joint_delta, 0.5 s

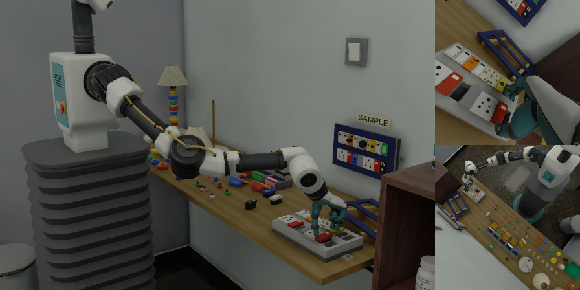R joints 22 53 58 66 -58 -30, 458 -638 76, 0 0 -100, 100 0 0, 56, tips 15 11 124, 23 82 125, 7 82 125, -10 41 64, -22 39 57. Torso joints 437. Base. Camera -479 -1541 682, 51 81 -27, 84 -54 -1

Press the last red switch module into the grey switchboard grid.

R619453375473514412501t500500500i500500500m500500500r500499501l501500503 B500500500
